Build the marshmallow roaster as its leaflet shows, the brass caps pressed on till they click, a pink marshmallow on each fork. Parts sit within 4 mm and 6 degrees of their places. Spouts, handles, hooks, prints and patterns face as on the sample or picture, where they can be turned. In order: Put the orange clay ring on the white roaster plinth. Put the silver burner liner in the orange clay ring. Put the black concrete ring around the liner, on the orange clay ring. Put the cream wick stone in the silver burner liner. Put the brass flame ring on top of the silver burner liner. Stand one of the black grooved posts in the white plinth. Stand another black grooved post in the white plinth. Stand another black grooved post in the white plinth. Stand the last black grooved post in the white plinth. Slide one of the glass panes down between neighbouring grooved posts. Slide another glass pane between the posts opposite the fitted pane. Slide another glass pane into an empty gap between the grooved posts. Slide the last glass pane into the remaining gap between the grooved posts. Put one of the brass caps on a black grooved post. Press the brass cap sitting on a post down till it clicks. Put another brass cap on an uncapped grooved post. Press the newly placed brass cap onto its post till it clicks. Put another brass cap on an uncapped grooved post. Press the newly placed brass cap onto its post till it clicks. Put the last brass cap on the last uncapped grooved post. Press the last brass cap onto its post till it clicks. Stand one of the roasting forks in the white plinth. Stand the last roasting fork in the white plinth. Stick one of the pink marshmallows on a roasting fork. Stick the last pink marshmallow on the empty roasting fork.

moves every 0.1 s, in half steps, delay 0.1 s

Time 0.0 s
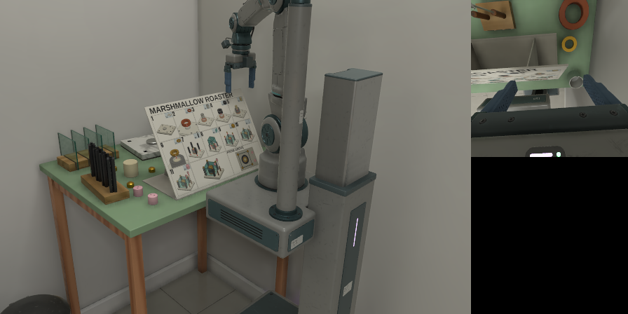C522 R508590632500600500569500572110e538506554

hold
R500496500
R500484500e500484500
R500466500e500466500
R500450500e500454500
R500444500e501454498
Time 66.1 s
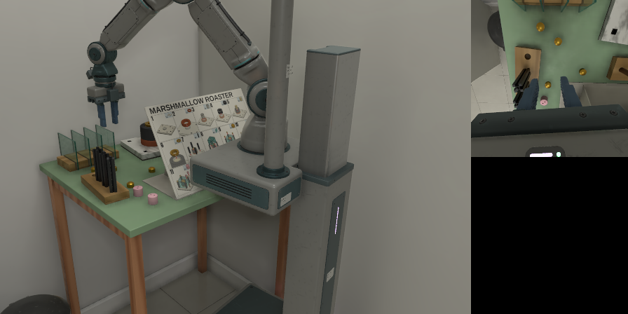C522 R399610578500600501560499580035e468500559

R477520407499494502500
R482522429499496502500
R491526461
R496526483500498500500
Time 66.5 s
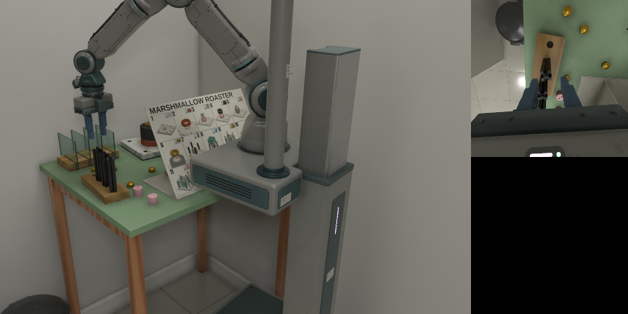C522 R396614564500600500558500582035e465502554

R500518497
hold
hold
hold
hold
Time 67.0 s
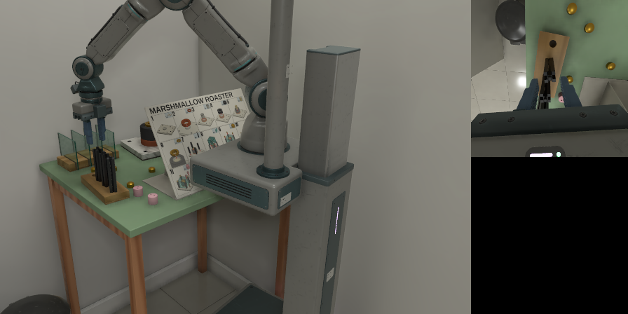C522 R395617563500600500557500582035e463504553

R502512501498500499500
R503526500
R502542501
R500546500
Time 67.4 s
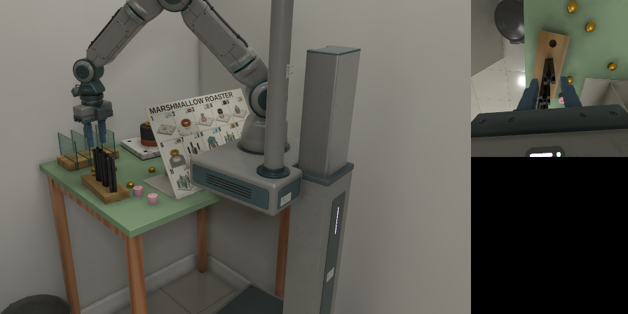C522 R396621563500600500557500582035e461506554

R500546500
R500540500
R500530500
R500518500
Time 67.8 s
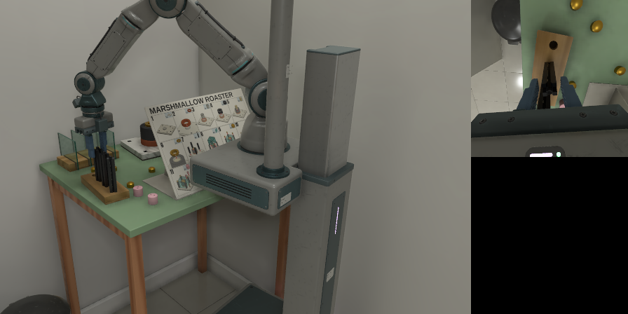C522 R396629563501600500557500582035e458509554

R500508500
hold
hold
R502500501500500500464
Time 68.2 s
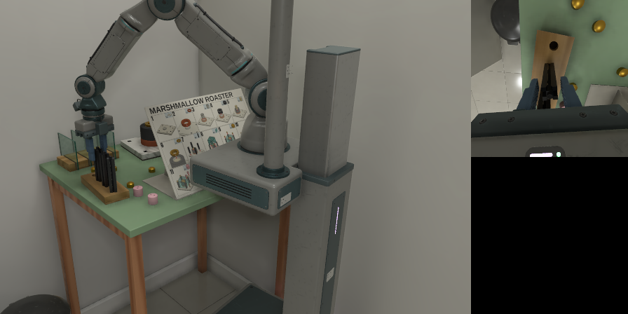C522 R396631563500600500557500582035e457510554

hold
hold
hold
R500494500
R500486500
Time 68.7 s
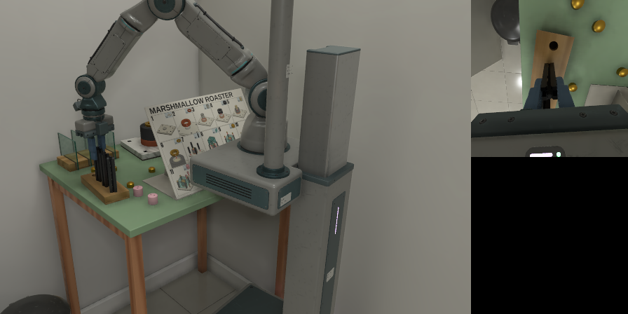C522 R396631563501600500557500582021e457510554

R500472500
R502458501
R510448516
R523450541500504500500
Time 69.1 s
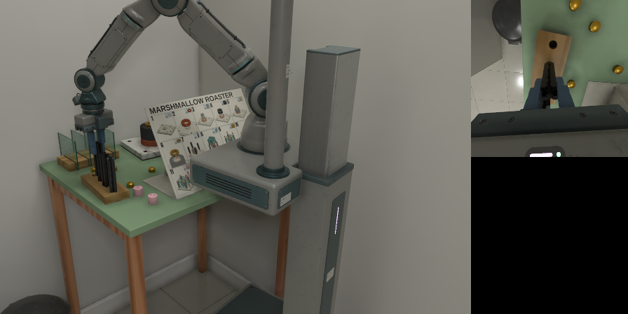C522 R396623563500600500557500582021e461506554

R538460567500506500500
R549472584500508500500
R554482594500508500500
R554490597500510500500
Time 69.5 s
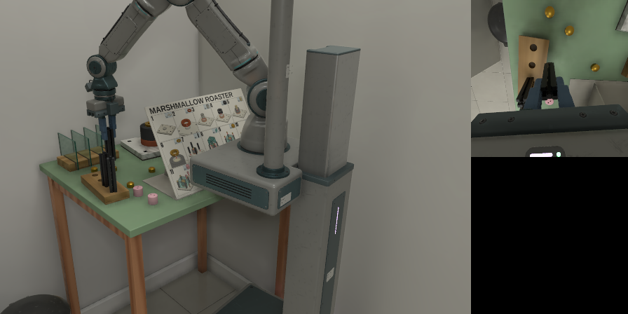C522 R405617579500600500561500579021e468500561

R554496597500510500500e521488537
R554500597500510500500e518490537
R556500598500508500500e517492538
R556500598500508500500
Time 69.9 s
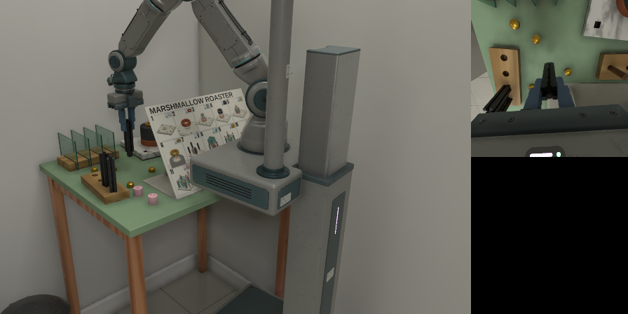C522 R414617595500600500566500575021e471499567

R556502598501510498500
R555502595501510498500
R555504595500508500500
R556504598500508500500
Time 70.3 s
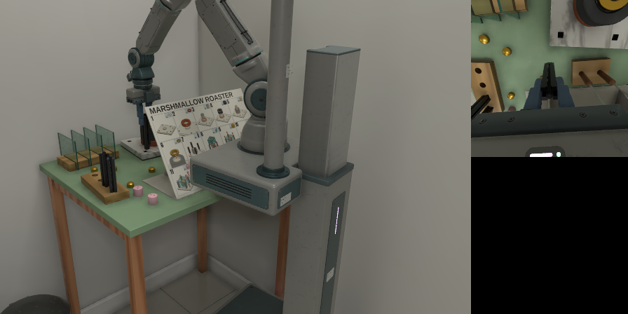C522 R425618615500600500570500571021e474498575

R556506598500510500500
R554506597500510500500
R555508595500510500500
R554510597501508498500
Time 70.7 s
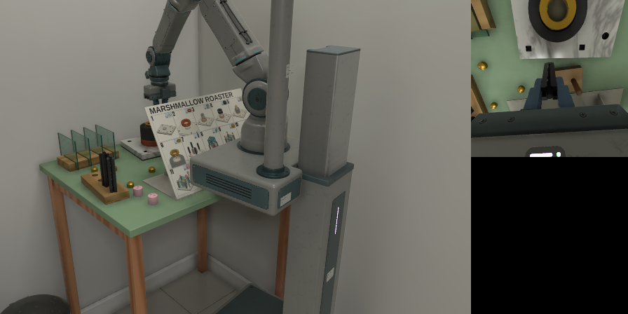C522 R437619636500600499575501566021e477500588

R551514588501508498500
R541516572500506500500
R529520549500504500500
R513522525
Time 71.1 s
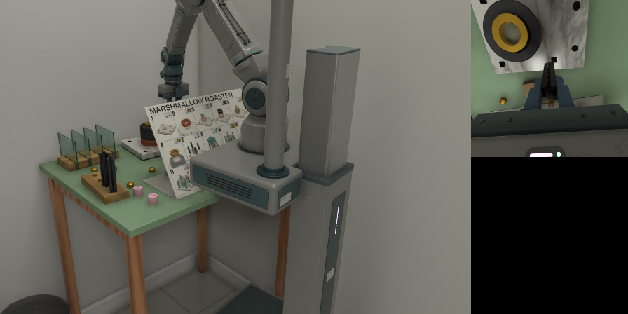C522 R445622650500600499578500563021e478502596

R503520505
hold
hold
hold
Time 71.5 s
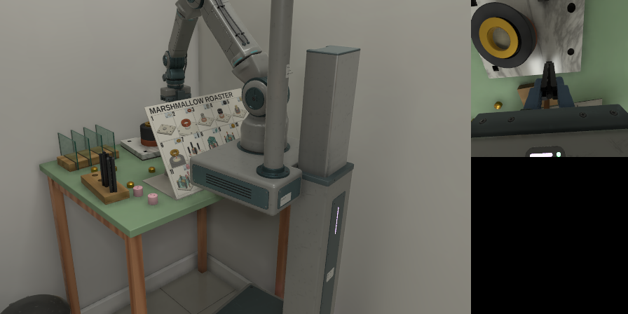C522 R446625652501600499578500562021e477505599

R500502500500502500500
R498504499
R498508499
R498508499
R500510500
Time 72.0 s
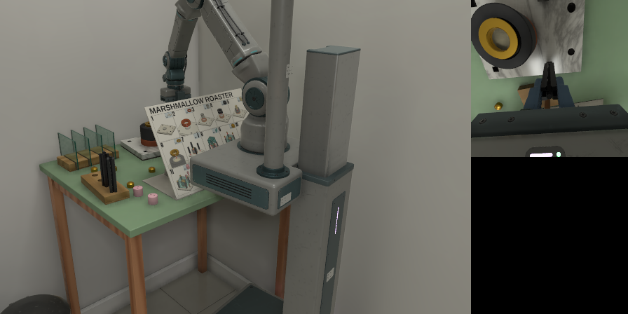C522 R446626652501600499579500562021e477505599

R500512500
R500512500
R500512500
R500510500
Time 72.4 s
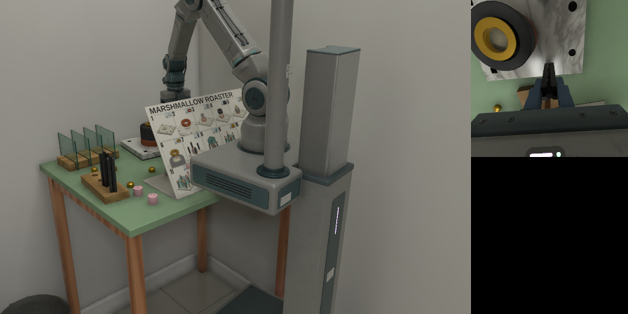C522 R446628652501600499579500562021e476506600

R500510500
R500508500
R500506500
R500504500500500500511
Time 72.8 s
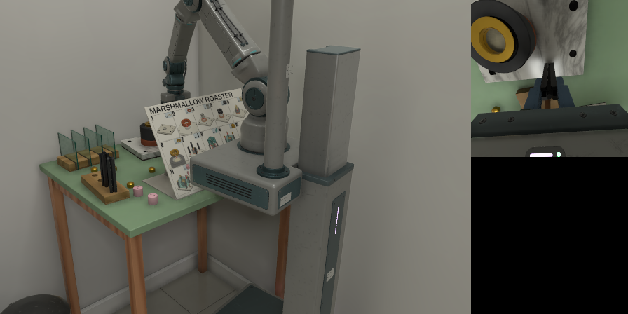C522 R446631652501600499579500562021e475507601

hold
hold
hold
hold
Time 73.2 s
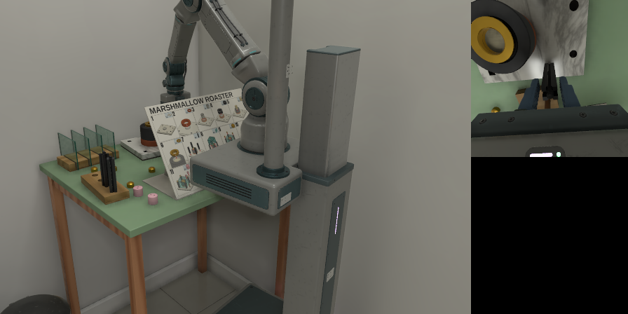C522 R446631652501600499579500562032e475508601

hold
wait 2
R501484498
R501466498
R500442497
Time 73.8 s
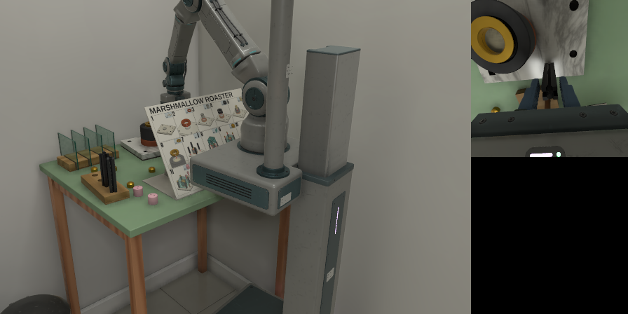C522 R446630652501600499579500562032e475507601

R497430492
R481434460500498500500
R469448426500496500500
R458466401500494500500
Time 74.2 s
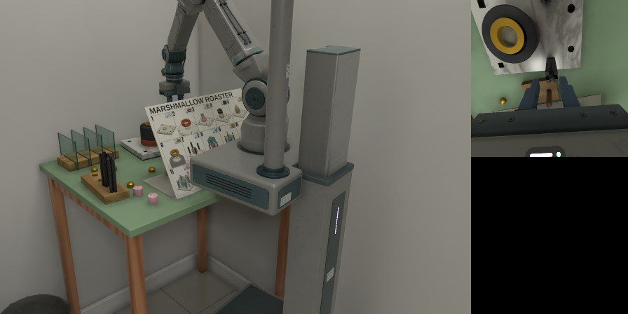C522 R444617647500600499578500562032e480499591

R457476397500494500500
R454482397499492502500
R454484397500492500500
R455488396500494500500
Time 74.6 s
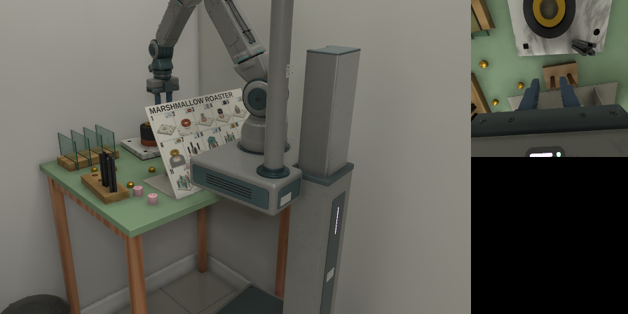C522 R435612627500600500575500566032e481494580

R455490396500494500500e496492446
R454492397499494502500
R454494397500494500503
R455494396500494500500
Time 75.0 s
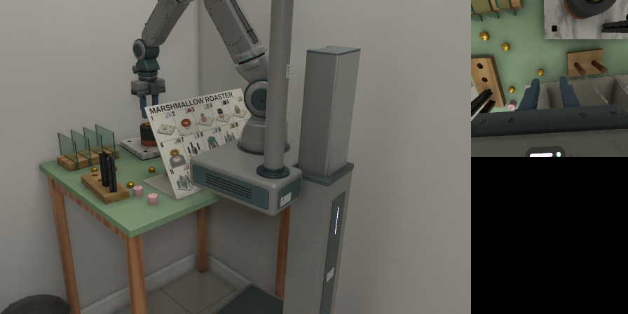C522 R427610609500600500572500569032e481493572

R455494396500492500500
R455496396499492502500
R455498396497492500500
R454500397498494499500
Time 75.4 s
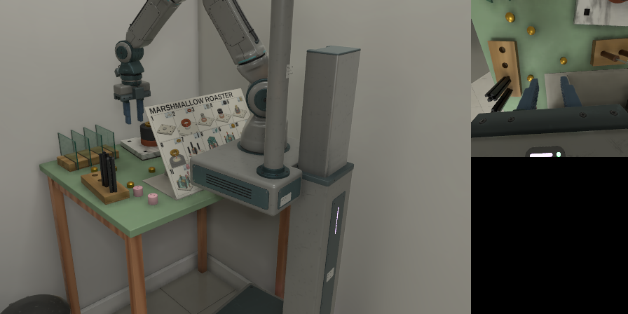C522 R418609585500600500569500573035e479493562

R455502396500494500500
R455508396502494501500
R457514400499494502500
R462520415499494502500
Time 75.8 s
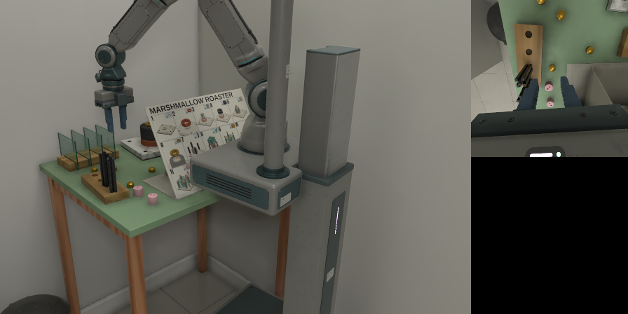C522 R410610567500600500566500575035e476495556

R471524436
R484526463500498500500
R495526485
R498518499
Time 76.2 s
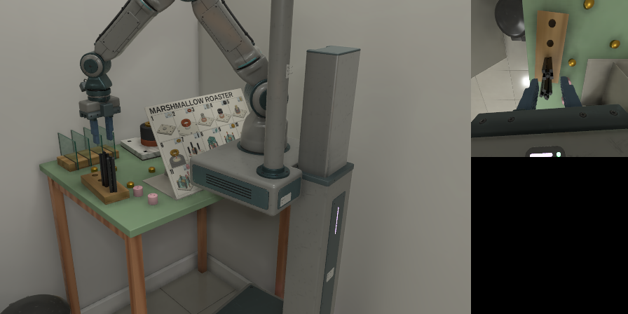C522 R404614553500600500564500577035e470499550

hold
hold
hold
R501514498500498500500
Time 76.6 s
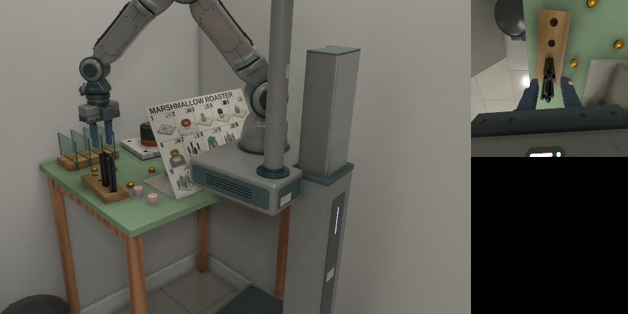C522 R403616553500600500564500577035e469500550

R501530498
R501544498
R502548501
R502546501
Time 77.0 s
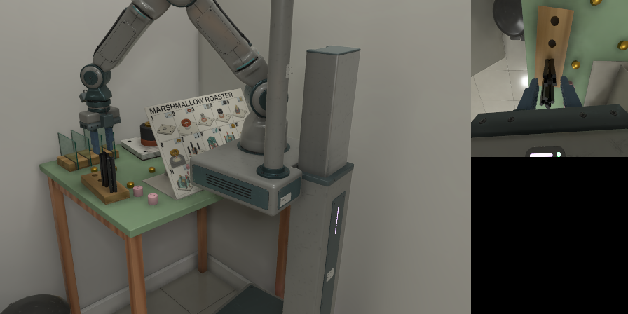C522 R404623553500600500563500578035e466502550

R500540500
R500530500
R500520500
hold
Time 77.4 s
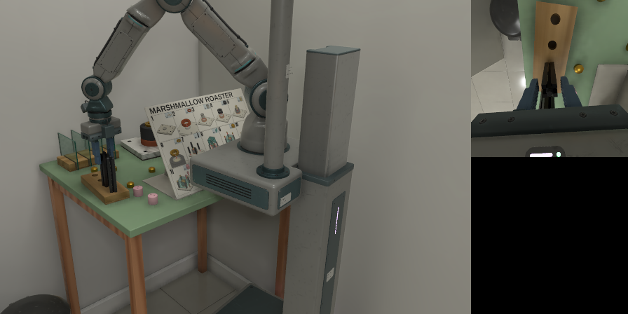C522 R404630553500600500563500578035e462506550

hold
hold
R500500500500500500464
hold
hold
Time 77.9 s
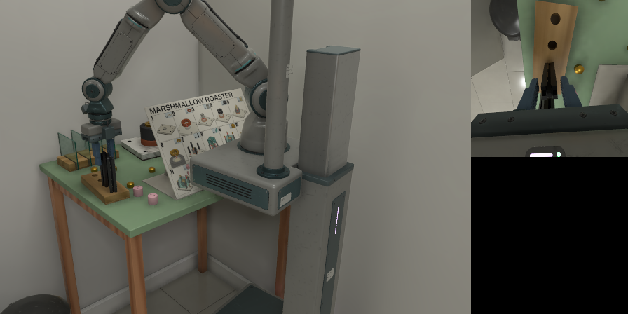C522 R404631553500600500563500578030e461506550

hold
R500496500
R500488500
R500472503
R502458504
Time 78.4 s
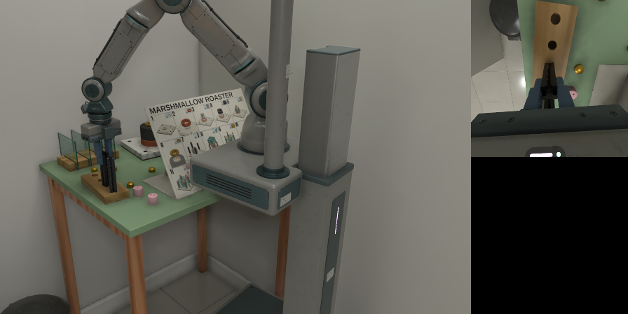C522 R404629553500600500563500578021e463505550

R504452520
R508454546500504500500
R514464576500506500500
R519474595498508499500
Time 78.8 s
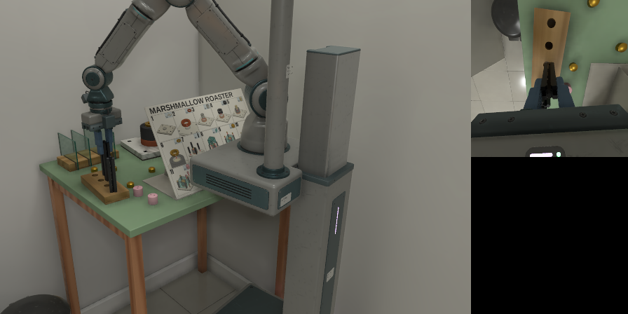C522 R404622557500600500563500577021e467502552

R519482604500508500500
R519486606500508500500e509494539
R522490606500508500500
R522494606500508500500
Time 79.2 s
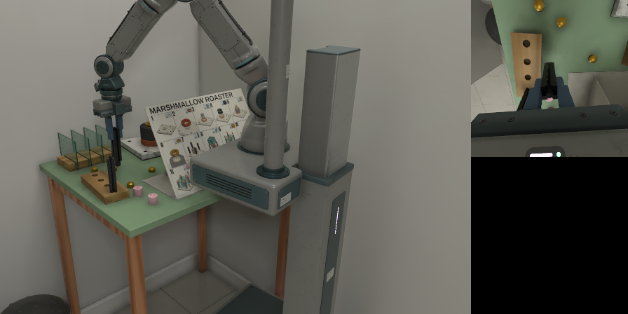C522 R408618576500600500568501574021e470499560

R521498608501508498500
R518500608501510498500
R519502606500510500500
R519506606502508501500
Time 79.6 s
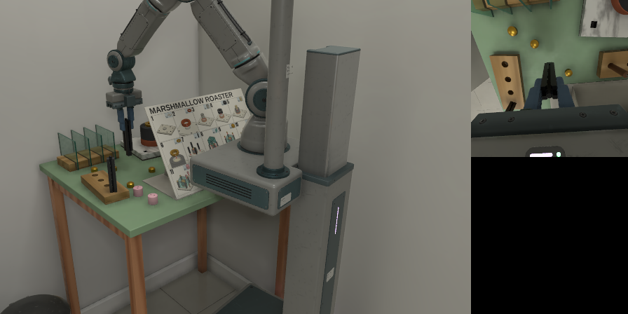C522 R412617598500600500572500570021e470500569

R521510608502508501500
R521512605500508500500
R519516595500508500500
R516522577500506500500
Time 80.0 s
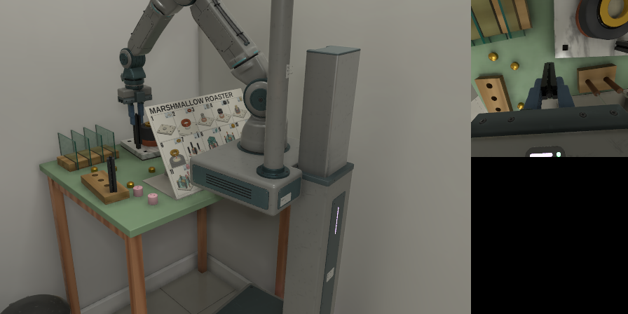C522 R416619621500600499576500565021e468504583

R509526550
R503526524
R500520506
R501510498500502500500
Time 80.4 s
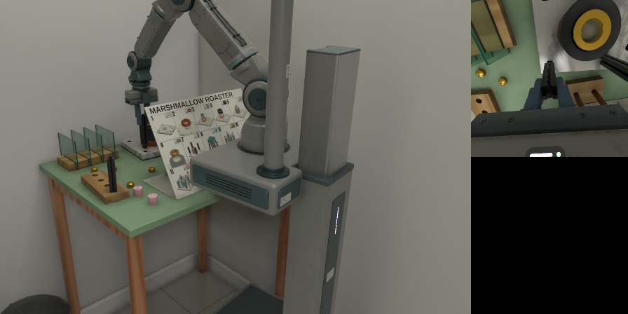C522 R418624630500600499578500563021e466507587

hold
hold
hold
R500500500
R501504498
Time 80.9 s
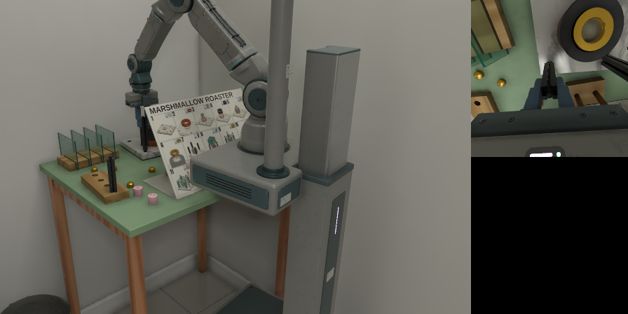C522 R418625630500600499578500562021e466508587

R501506498
R501510498
R500510500
R500512500
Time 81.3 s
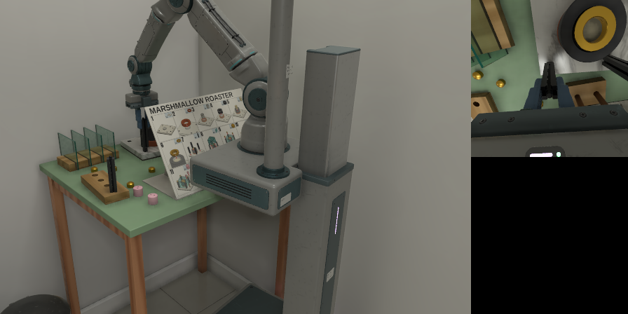C522 R418627630500600499578500562022e466508588

R500510500
R500510500
R500510500
R500512500
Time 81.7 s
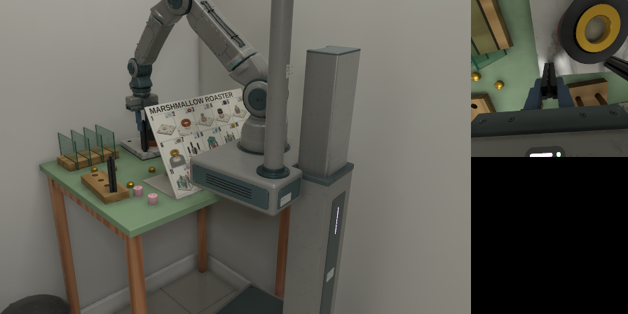C522 R418629630500600499578500562021e464510588

R500510500
R500506500
R500502500500500500511
hold
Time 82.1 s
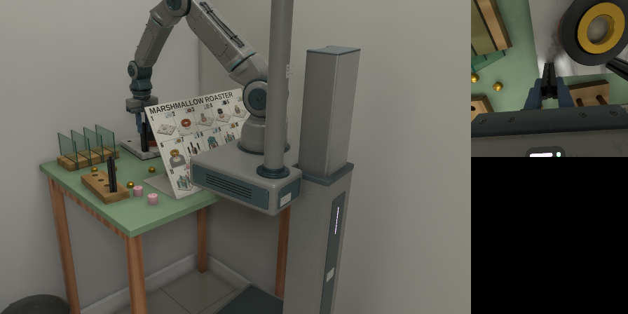C522 R418631630500600499578500562021e464510589

hold
hold
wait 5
R502486501
R500468500
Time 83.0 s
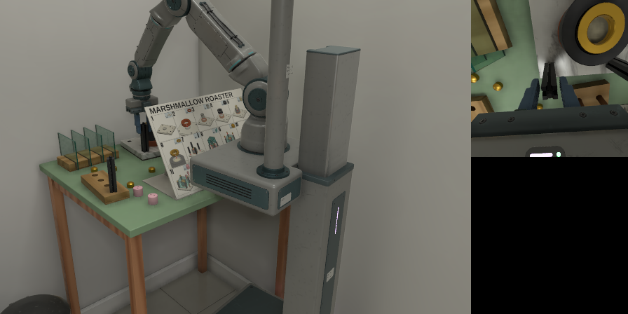C522 R418630630500600499578500562032e464510589

R501442498
R499430489500496500500
R498432459500484500500
R494448424500470500500
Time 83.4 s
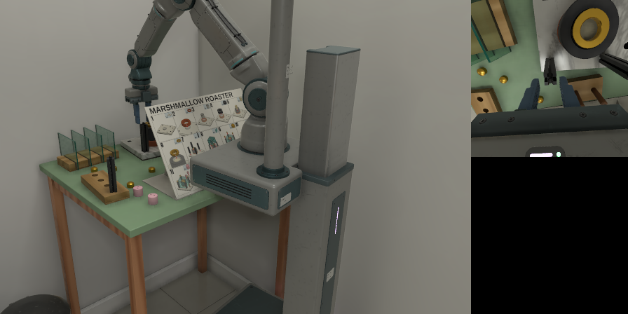C522 R418618627500600500576500565032e470504584

R493464401500462500500
R492474398500462500500
R494482400500462500500
R493486401500462500500
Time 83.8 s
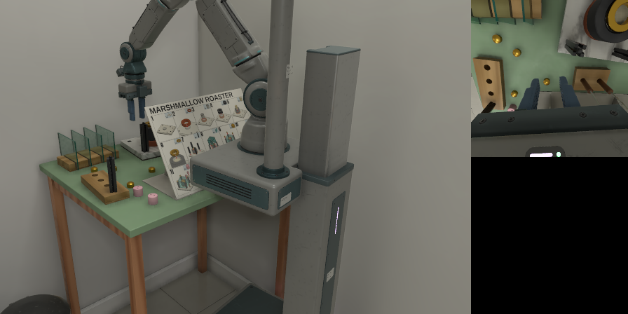C522 R417613610500600500559500581032e474498577

R491488397500460500500
R491490400500460500503
R492492398500460500500
R493494401500462500500
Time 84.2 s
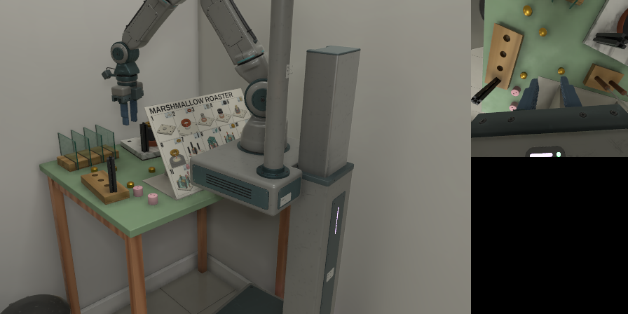C522 R415610590500600500534500594035e478494570

R492496398498462499500
R492498398498462499500
R492500398500462500500
R493502401500462500500
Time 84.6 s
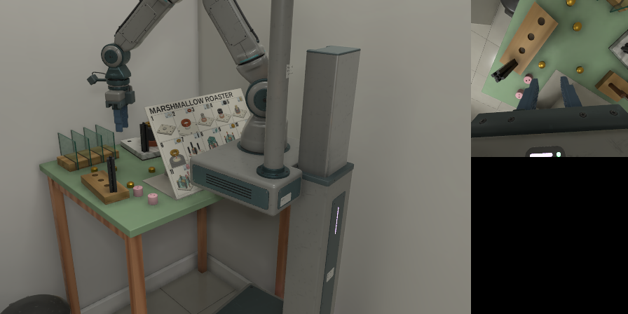C522 R414610567500600500505500600035e479493562

R492506398500460500500e492504464
R491512403500462500500
R494520415500468500500
R495526435500476500500
